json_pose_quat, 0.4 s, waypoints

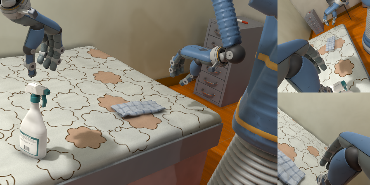R 529 -224 628, 38 -18 -91, 89 -20 41, 31, tips 26 46 198, 37 103 200, 7 103 200, -22 104 193. L 741 459 781, 0 -3 -100, 1 100 -3, 61, tips 26 -31 198, 37 -118 200, 7 -118 199, -22 -119 194. Camera -131 1452 1303, 41 -82 -40, -85 -50 14
{"right": {"position": [0.529, -0.224, 0.628], "rotation": [0.195, 0.768, 0.603, 0.095], "gripper": 0.031, "thumb": [0.026, 0.046, 0.198], "index": [0.037, 0.103, 0.200], "middle": [0.007, 0.103, 0.200], "ring": [-0.022, 0.104, 0.193]}, "left": {"position": [0.741, 0.459, 0.781], "rotation": [0.001, 0.003, 1.000, -0.016], "gripper": 0.061, "thumb": [0.026, -0.031, 0.198], "index": [0.037, -0.118, 0.200], "middle": [0.007, -0.118, 0.199], "ring": [-0.022, -0.119, 0.194]}}

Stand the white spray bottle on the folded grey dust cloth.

{"right": {"position": [0.528, -0.224, 0.628], "rotation": [0.195, 0.768, 0.603, 0.096], "gripper": 0.030, "thumb": [0.026, 0.047, 0.198]}, "left": {"position": [0.744, 0.478, 0.772], "rotation": [-0.002, 0.021, 1.000, 0.001], "gripper": 0.060, "middle": [0.007, -0.117, 0.199]}}
